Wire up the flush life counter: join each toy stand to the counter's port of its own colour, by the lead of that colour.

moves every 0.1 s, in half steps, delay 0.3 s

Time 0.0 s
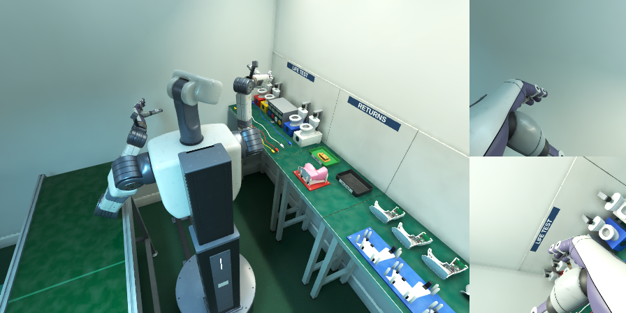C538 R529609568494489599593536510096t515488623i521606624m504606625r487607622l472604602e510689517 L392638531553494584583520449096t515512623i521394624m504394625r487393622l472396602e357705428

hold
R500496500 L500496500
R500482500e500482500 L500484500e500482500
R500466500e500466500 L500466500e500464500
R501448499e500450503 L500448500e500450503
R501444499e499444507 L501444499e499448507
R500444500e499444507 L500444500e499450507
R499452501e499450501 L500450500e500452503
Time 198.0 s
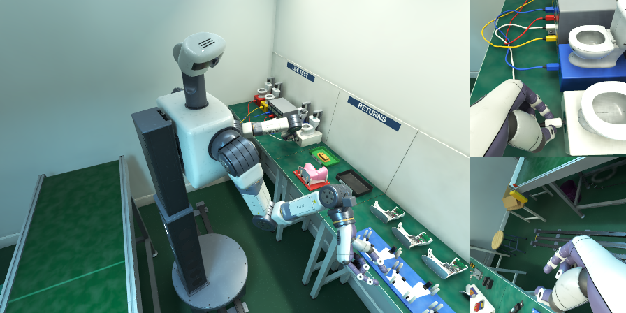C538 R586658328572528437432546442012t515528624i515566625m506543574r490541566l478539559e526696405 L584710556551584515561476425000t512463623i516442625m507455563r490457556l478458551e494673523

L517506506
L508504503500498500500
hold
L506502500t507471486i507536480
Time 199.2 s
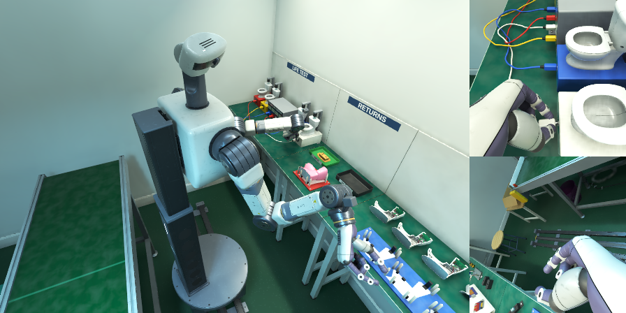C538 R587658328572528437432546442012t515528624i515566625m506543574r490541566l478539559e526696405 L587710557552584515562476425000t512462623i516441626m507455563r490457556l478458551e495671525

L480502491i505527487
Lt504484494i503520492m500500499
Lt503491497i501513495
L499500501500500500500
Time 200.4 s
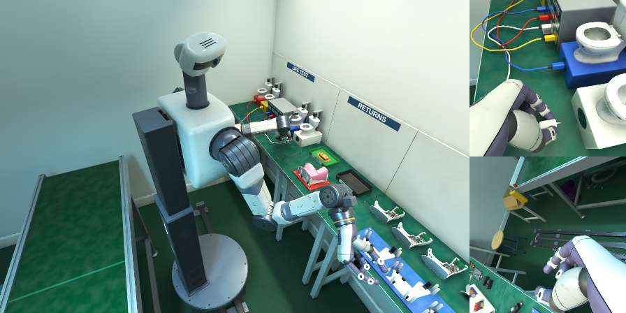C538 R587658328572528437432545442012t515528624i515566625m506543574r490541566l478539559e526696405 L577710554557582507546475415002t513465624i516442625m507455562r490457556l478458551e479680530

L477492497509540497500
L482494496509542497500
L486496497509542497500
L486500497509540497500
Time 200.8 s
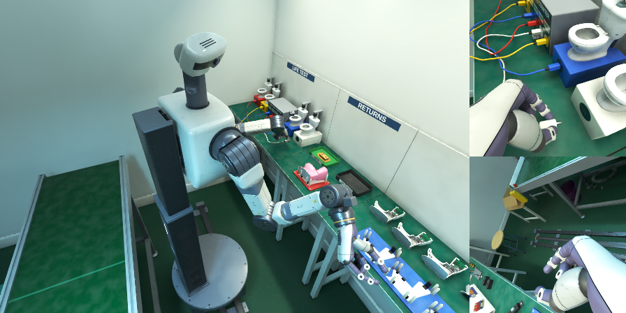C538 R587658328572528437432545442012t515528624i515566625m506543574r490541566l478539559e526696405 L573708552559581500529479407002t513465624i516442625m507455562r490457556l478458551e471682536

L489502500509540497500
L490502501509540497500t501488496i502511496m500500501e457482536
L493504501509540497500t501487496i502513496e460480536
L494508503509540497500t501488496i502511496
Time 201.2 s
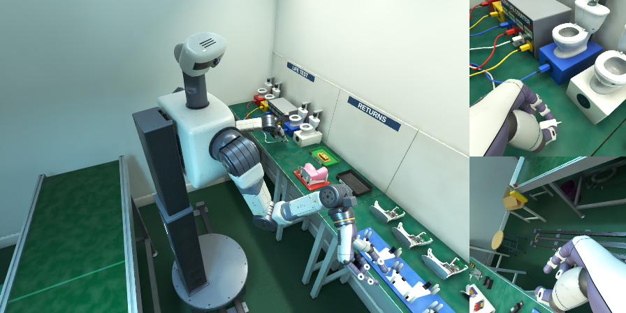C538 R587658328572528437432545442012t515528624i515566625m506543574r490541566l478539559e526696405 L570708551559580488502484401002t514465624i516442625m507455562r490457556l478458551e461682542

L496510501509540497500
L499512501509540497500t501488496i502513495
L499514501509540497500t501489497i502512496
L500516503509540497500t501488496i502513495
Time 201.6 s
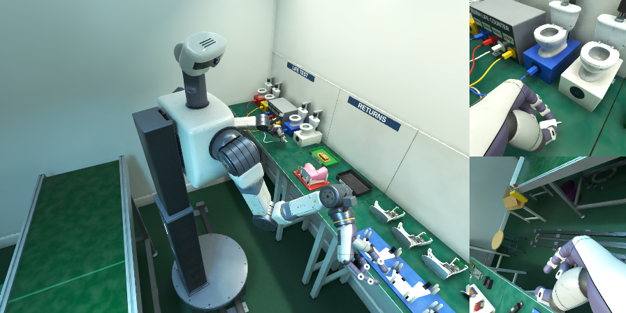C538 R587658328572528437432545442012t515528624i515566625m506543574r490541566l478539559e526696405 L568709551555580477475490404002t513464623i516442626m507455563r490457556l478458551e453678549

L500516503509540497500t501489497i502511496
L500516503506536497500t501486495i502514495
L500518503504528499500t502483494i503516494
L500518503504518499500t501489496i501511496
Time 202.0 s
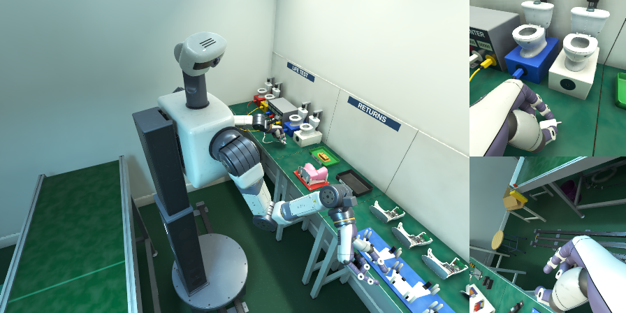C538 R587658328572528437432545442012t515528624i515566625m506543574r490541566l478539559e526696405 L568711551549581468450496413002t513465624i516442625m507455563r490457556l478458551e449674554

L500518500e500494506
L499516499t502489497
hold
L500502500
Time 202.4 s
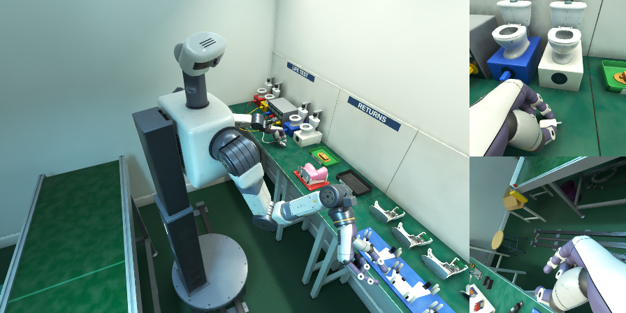C538 R587658328572528437432545442012t515528624i515566625m506543574r490541566l478539559e526696405 L568715551543582462434500425001t512464623i517442625m507455563r490457556l478458551e448671557

hold
hold
Lt501494498i501506498
Lt499500500i500501500
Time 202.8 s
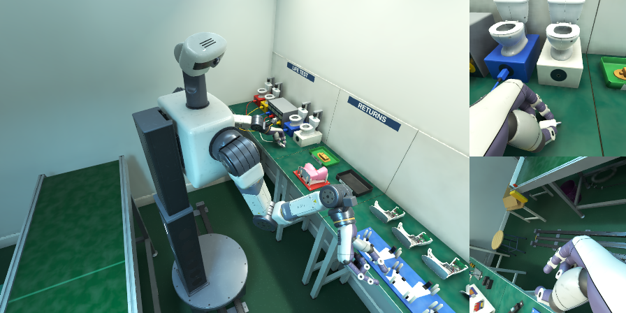C538 R587658328572528437432545442012t515528624i515566625m506543574r490541566l478539559e526696405 L568717551543582462433501426002t512465624i516442625m507455563r490457556l478458551e448671558

Lt500502500i500498500
Lt500504500i499496500
Lt501506500i499494500m500500502r500501502l500501501
Lt502506500m500502506r500503503l501502505
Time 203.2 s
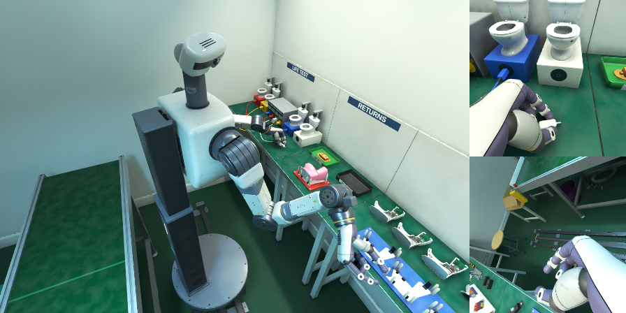C538 R587658328572528437432545442012t515528624i515566625m506543574r490541566l478539559e526696405 L568717551543582462433500425003t512465624i516441626m507455563r490457556l478458551e448671558

Lt503503501m500501504r500502506l500501504
Lm499502505r500501504l500501503
Lt501500500m499502504l500501504
Lm500501504r500500502l501501504
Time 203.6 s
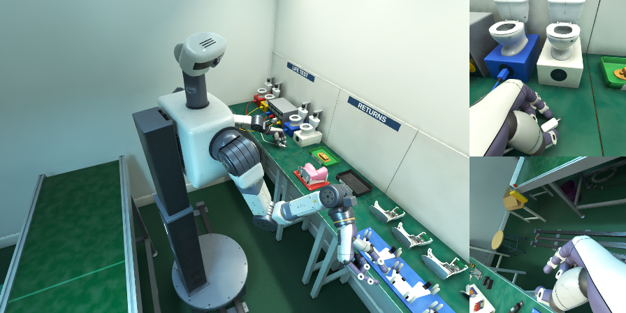C538 R587658328572528437432545442012t515528624i515566625m506543574r490541566l478539559e526696405 L568717551543582462433500425011t513471624i515435626m507455566r490458558l478460552e448671558

L496492504l501500504
L489482511m500499502r500500502
L483470517r500500502
L477466520499500501500m500499502r500500502
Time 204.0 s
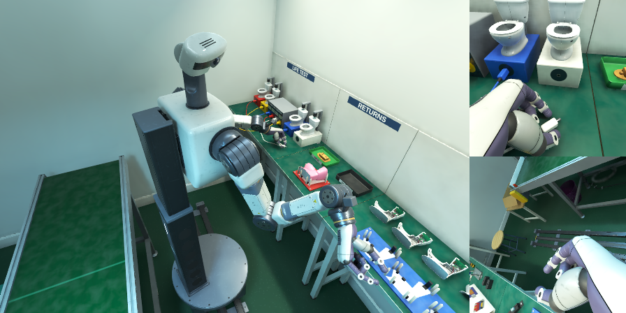C538 R587658328572528437432545442012t515528624i515566625m506543574r490541566l478539559e526696405 L568717551543582462433500425011t515472624i515434626m506458571r490459562l478461558e448671558

L480468517m500499502r500500502
L484476515
L491484508
hold
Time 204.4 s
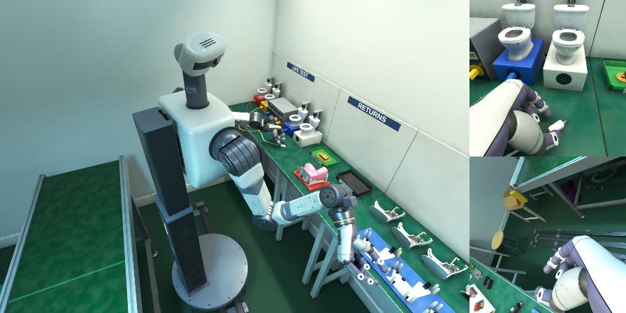C538 R587658328572528437432545442012t515528624i515566625m506543574r490541566l478539559e526696405 L565712553543582462433500425012t515472624i515434626m507457573r490460565l479461560e445668560

hold
hold
L504504493500490500500
L507508487500480500500
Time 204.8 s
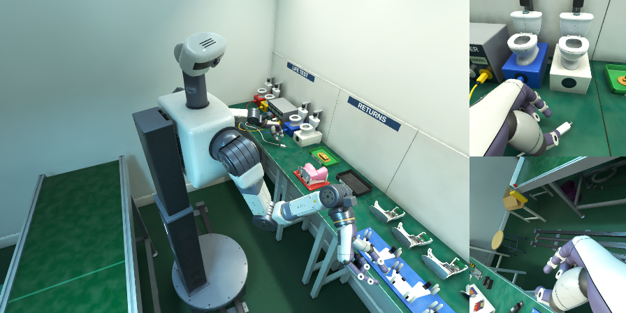C538 R587658328572528437432545442012t515528624i515566625m506543574r490541566l478539559e526696405 L563708556543582462433500425012t515472624i515434626m507456574r490460566l479461560e442666562

L509512483499472499500
L509516486499470499500
L507524490500472500500
L506530492501476499500
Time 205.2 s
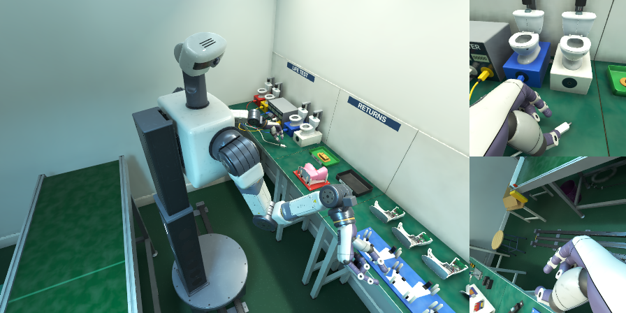C538 R587658328572528437432545442012t515528624i515566625m506543574r490541566l478539559e526696405 L563709555545582464438499422012t515472624i515434626m507456574r490460566l479461560e443668560

L503530497
L501528499500494500500
L500520500
L500512497e503498500
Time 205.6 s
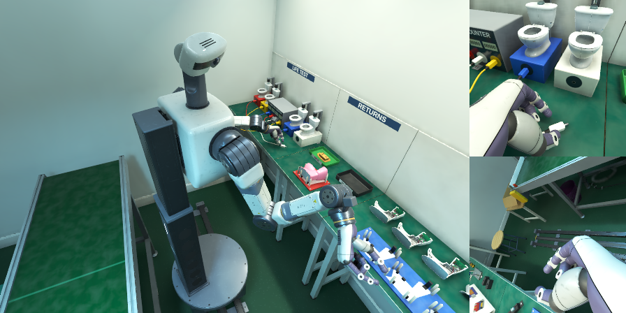C538 R587658328572528437432545442012t515528624i515566625m506543574r490541566l478539559e526696405 L565713553551582473453500412012t515472624i515434626m507456574r490460566l479461560e445676553

hold
L500502500
hold
hold
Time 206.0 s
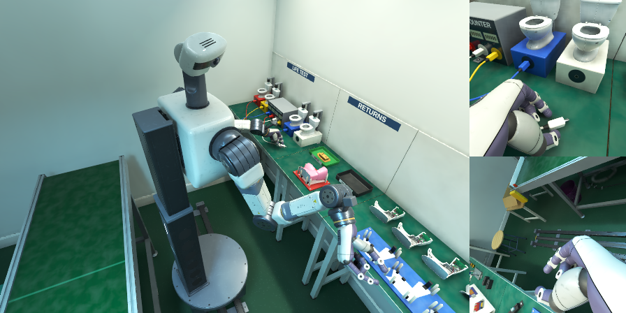C538 R587658328572528437432545442012t515528624i515566625m506543574r490541566l478539559e526696405 L565717552552582474455500410012t515472624i515434626m507456574r490460566l479461560e446677551

Lt500496500i501507499
hold
Lt500496500i501506500
Lt500496500i500504500
Lt500496500i500504500
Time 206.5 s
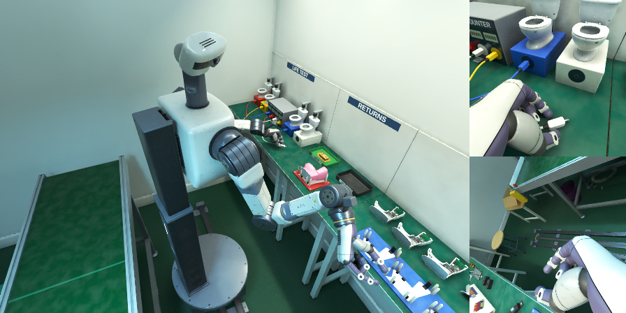C538 R587658328572528437432545442012t515528624i515566625m506543574r490541566l478539559e526696406 L565717552552582474455500410009t515471624i515438625m507456574r490460566l479461560e446677551

Lt500495500i501505500
L501502501t500495498i501505498
Lt501485495i503514494m500500497r500500498l500500498
Lt502475490i504522489r500500497
Lt501481493i503517493m500500497l501500497
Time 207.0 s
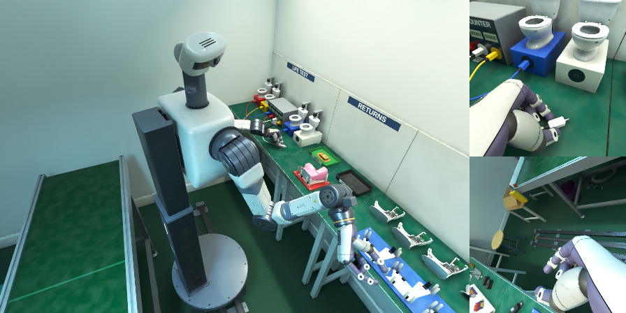C538 R587658328572528437432546442012t515528624i515566625m506543574r490541566l478539559e526696406 L565717552552582474455500410004t516468625i516443626m507456574r490460566l479461560e446677552

Lt500489497i501509497m500500497r500500497
Lm500500497r500500497l501500497
L500492500i500510496m500500497
L500476500i501511496m500500497r499500497l500500498
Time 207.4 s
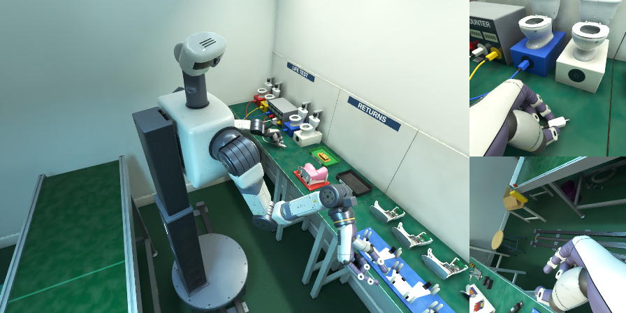C538 R587658328572528437432545442012t515528624i515566625m506543574r490541566l478539559e526696406 L565718552552582474455500410001t516466624i517444625m507456571r490460563l479461558e446677551

L503462500497492500500m500500497l500500498
L503454500494478500500t502489496m500500497r500499497l500500498
L504456496489464500500
L506460494484452501500m500500497r500499498l500499498e540520472
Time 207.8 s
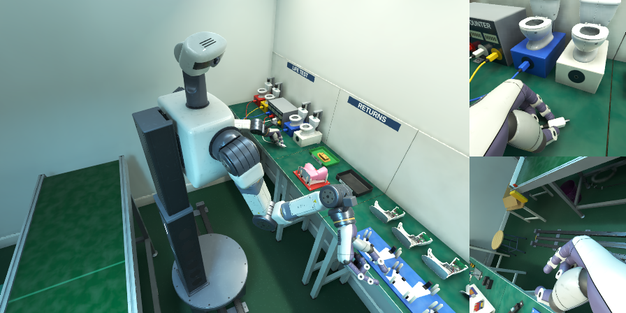C538 R587658328572528437432545442012t515528624i515566625m506543574r490541566l478539559e526696406 L565716552552582474455500410002t515467624i517444625m507456568r490460560l479461555e446677552

L511472494482444501500t502486496i502513495m500499498r499499499e554522464
L517482497482442501500t502484495i502516494r499499499
L523496497483442503500t503481493i503518492r500499499l500499499
L527506499483442503500t503479492i504521490r500498499
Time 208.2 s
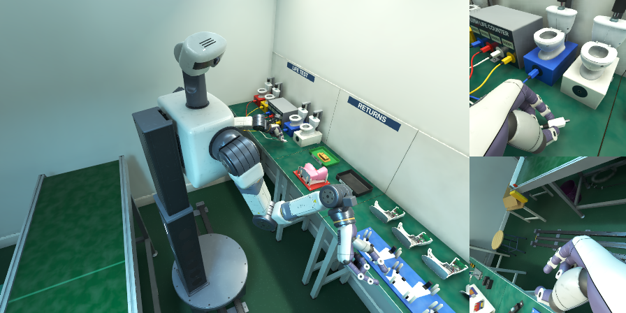C538 R587658328572528437432545442012t515528624i515566625m506543574r490541566l478539559e526696405 L566708552556580480475493403002t515466624i516443625m507456564r490459557l479460552e450679549

L528514500484446501500t504477491i505523489
L527518502487454501500t504476490i504524488l500499500
L524520504490468501500t504479492i504520491
L521522504t503487496i502513495m500500499
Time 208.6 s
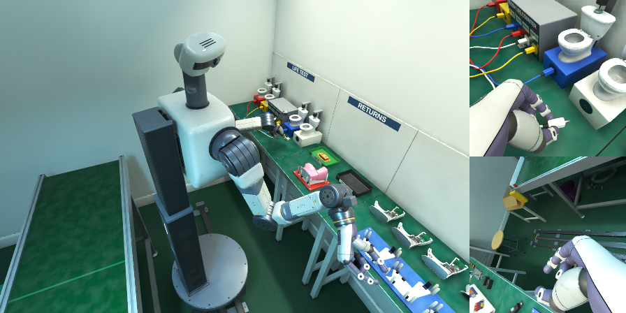C538 R587658328572528437432545442012t515528624i515566625m506543574r490541566l478539559e526696405 L570706552561579493513481403002t515466624i517444625m507455563r490458556l478459551e463683540

L516518507497494500500t503490497i502510496
hold
hold
Lt502490497
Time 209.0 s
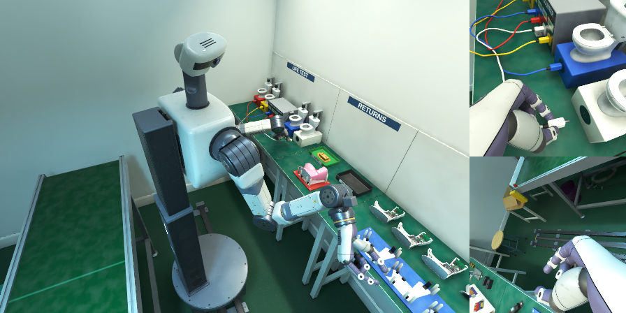C538 R587658328572528437432545442012t515528624i515566625m506543574r490541566l478539559e526696405 L575710553561579501535474410002t515466624i516444625m507455563r490457556l478458551e473683532

hold
L501500499
L510500501500496503500e514490500
L517498503500492503500e528486497
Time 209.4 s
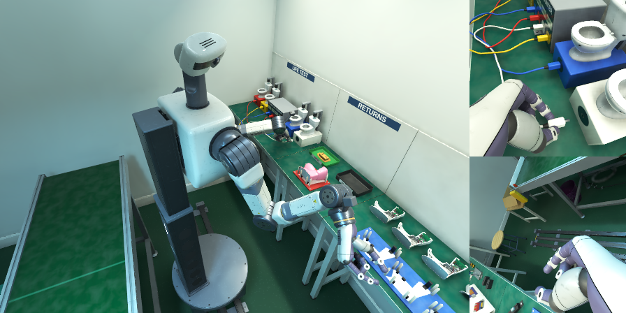C538 R587658328572528437432545442012t515528624i515566625m506543574r490541566l478539559e526696405 L576711554561579502536474410002t516466624i516443625m507455562r490457556l478458551e474683532

L523496503499488504500
L521498504499488504500
L518498504499492504500
L514498506
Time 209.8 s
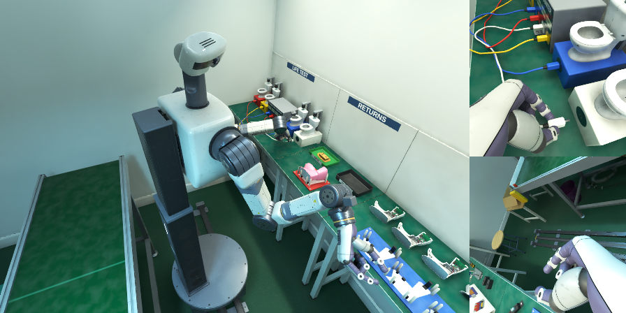C538 R587658328572528437432545442012t515528624i515566625m506543574r490541566l478539559e526696405 L577711554560580503538474411002t516466624i516443625m507455562r490457556l478458551e477681532

L510498504
L507498504
L506500503
L506500503
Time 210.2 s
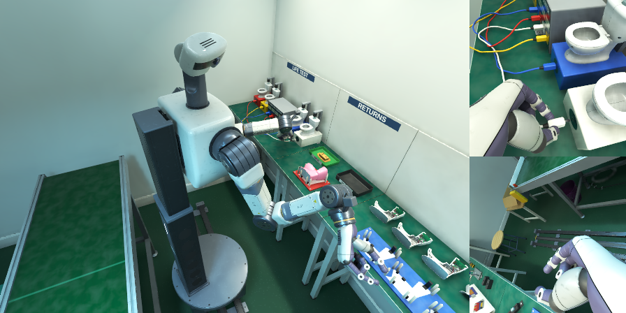C538 R587658328572528437432545442012t515528624i515566625m506543574r490541566l478539559e526696405 L581710555558581505544475414002t516466624i516443625m507455562r490457556l478458551e482679530

L507500501500498500500
L510500501500494500500
L510500501499490501500t504487496i502514495
L511500500500490503500t504485495i502516494
